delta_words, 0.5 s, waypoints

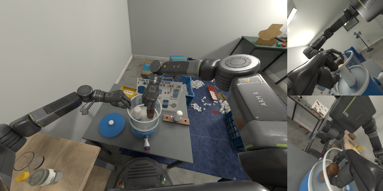R 47 459 304, -6 98 -20, -31 -21 -93, 45, tips 15 17 124, 24 77 125, 6 76 126, -10 40 66, -22 39 60. L -85 448 305, 64 77 -2, -77 64 2, 1, tips 16 -35 123, 24 -52 126, 7 -51 124, -10 -43 56, -22 -41 51. Base. Head -4 46. Camera 696, 0 76 65, 100 0 0

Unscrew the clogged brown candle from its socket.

R near 1 ccw 2 close 10t500503500i500496500m500495499r500500500l500501500 L down 1 tipaway 0 close 1t503487496i496512496m499504498r500500500l501501501 B500500500
